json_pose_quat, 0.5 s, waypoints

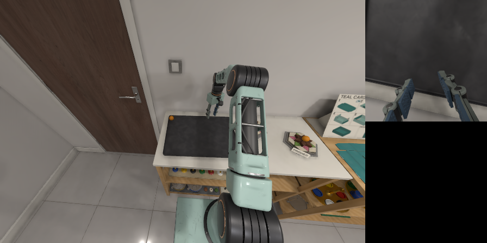R 664 -33 94, 1 -1 -100, -49 87 -1, 50. Base. Camera -1 140 714, 68 4 -73, 6 -100 0
{"arm": {"position": [0.664, -0.033, 0.094], "rotation": [0.001, -0.252, 0.968, -0.005], "gripper": 0.050}, "base": [0.000, 0.000, 0.000]}

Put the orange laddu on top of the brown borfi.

{"arm": {"position": [0.674, 0.167, 0.094], "rotation": [0.001, -0.229, 0.973, -0.002]}}
